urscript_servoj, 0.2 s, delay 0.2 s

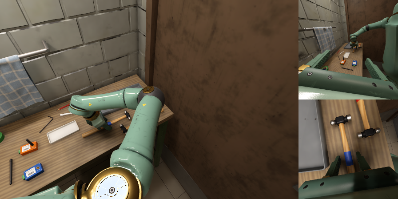R joints 94 42 -103 104 -149 112 111, 498 -270 17, 6 -37 -93, -99 -15 -1, 48. L joints -6 26 58 133 -87 111 -98, 304 315 256, 44 -90 -7, -86 -39 -33, 110. Torso joints 257. Base. Camera 10 -263 705, 60 -29 -74, -40 -92 3
servoj([1.6371, 0.7292, -1.8042, 1.8112, -2.6023, 1.9507, 1.9287]) # right
rq_move(145) # right
servoj([-0.0970, 0.4571, 1.0188, 2.3166, -1.5216, 1.9303, -1.7028]) # left
rq_move(0) # left
set_torso([0.257])
set_base([0.000, 0.000, 0.0000])

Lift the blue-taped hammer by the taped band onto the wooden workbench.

servoj([1.7622, 0.7154, -1.7946, 1.8710, -2.5550, 2.0767, 1.8875]) # right
set_base([0.000, 0.000, 0.0001])
